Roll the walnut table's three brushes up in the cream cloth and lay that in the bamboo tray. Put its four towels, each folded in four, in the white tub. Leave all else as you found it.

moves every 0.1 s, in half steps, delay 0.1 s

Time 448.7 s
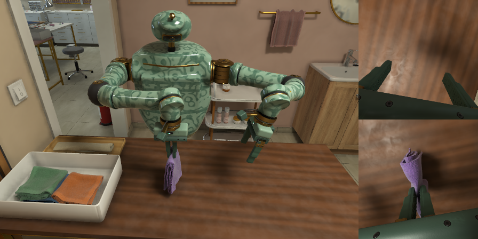C531 R491631413500600500400500507008e426584446 L559630414474596501506500600100e615591471

R453434495
R452438494
R437454491500498500500e460482509
R421474488
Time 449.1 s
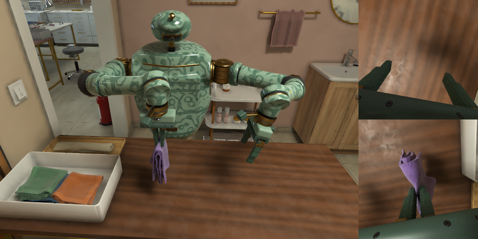C531 R480617411500600500400500506008e417577448 L559630414474596501506500600100e615591471

R412484488
R412484488
R414484489
R414486489
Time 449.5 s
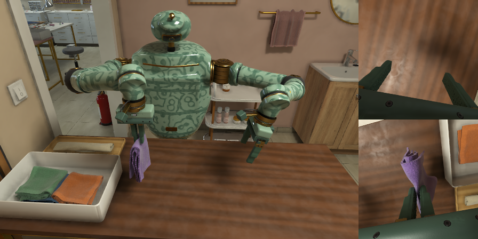C531 R462614408501600500400501505008e404576452 L559630414474596501506500600100e615591471

R415492487499500497500
R417498488500500491500e444526524
R417504488499500488500
R417504488499500488500
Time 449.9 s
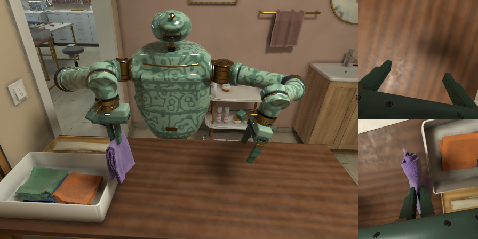C531 R444612405505600500400505505008e392580456 L559630414474596501506500600100e615592471

R419502489499500488500
R423506489499500488500
R448518492497500483500
R477532497498502477500
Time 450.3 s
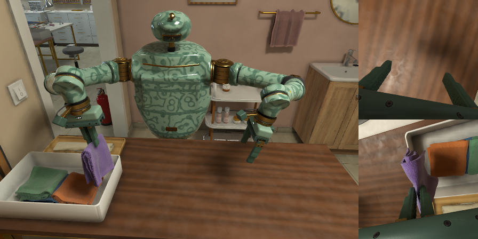C531 R427614402515599499401515505008e384585462 L559630414474596501506500600100e615591471

R490538502499500475500
R494538504497500474500
R499536502497500474500
R504534502497502474500
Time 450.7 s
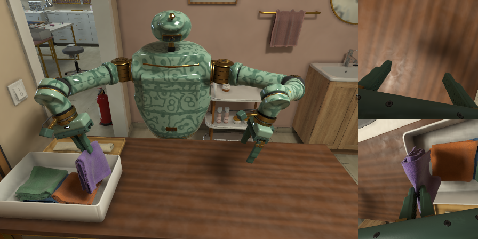C531 R425622402533594498406533505008e378595466 L559630414474596501506500600100e615592471

R506532501497500474500
R506528501498500477500
R504516500499500484497
hold
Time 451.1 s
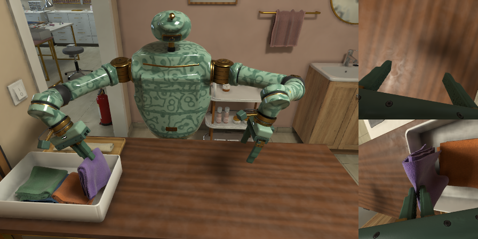C531 R426629401549587497413549505008e376602469 L559630414474596501506500600100e615592471

hold
hold
hold
hold
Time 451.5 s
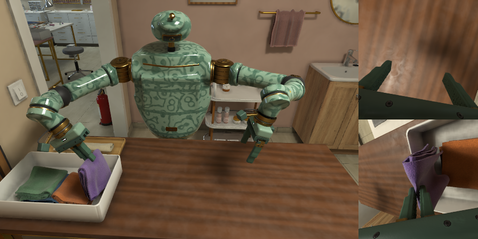C531 R426629401550587497413550504008e376602469 L559630414474596501506500600100e615592471

hold
hold
hold
hold
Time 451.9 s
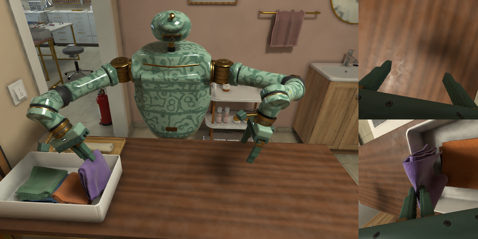C531 R426629401550587497413550504008e376602469 L559630414474596501506500600100e615592471

R502500501501500498500
R502504501500500491500
R502508501497500483500
R502512501497500479500
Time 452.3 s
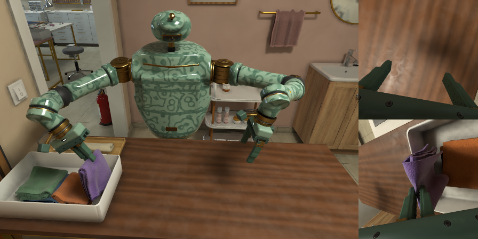C531 R427629401552585497415552504008e376603469 L559630414474596501506500600100e615592471

R501510503499500479500
R487514503500500487500
R467516504
R448516506500500500500
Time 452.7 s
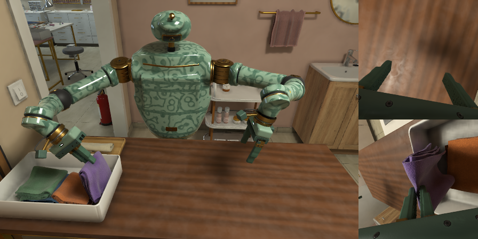C531 R425633401563578497422563504008e374607472 L559630414474596501506500600100e615592471

R437512507501500503500
R432516507500500504500
R435518506500500504500
R460512505
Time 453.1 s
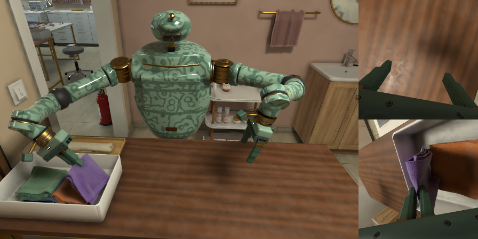C531 R411637402561579497421561504008e371607475 L559630414474596501506500600100e615592471

R486504502
hold
hold
hold
